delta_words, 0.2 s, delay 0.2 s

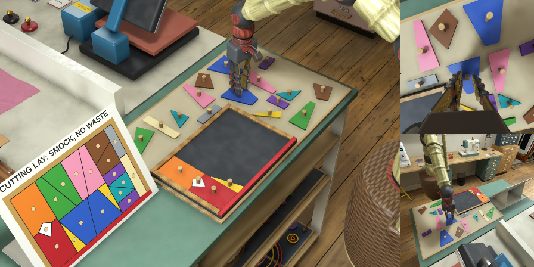R 128 1297 1581, 0 100 0, 80 0 59, 25. Base. Camera 1354, 0 69 72, 100 1 0

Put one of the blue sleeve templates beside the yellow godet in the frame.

R down 12 away 1 tipaway 0 B500500500
